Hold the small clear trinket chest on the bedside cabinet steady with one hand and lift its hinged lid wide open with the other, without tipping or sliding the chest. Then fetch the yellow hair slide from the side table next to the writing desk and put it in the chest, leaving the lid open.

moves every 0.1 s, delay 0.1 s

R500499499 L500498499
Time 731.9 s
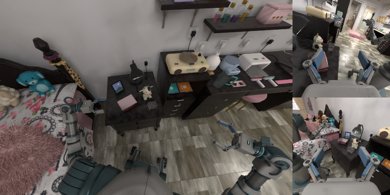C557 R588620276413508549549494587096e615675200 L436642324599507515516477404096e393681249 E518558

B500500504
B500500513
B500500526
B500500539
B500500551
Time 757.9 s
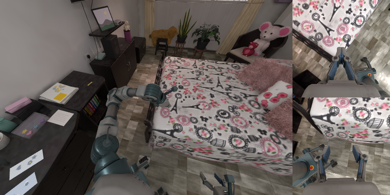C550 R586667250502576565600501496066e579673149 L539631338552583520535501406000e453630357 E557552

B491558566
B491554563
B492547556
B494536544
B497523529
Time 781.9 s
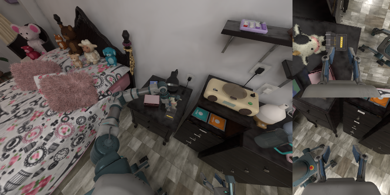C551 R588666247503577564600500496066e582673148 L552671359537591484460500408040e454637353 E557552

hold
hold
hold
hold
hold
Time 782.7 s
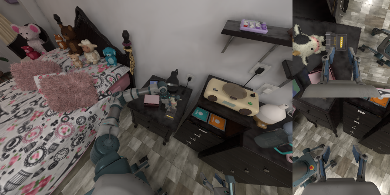C551 R588666247503577564600500496066e582673148 L552671359537591484460500408040e454637353 E557552

done
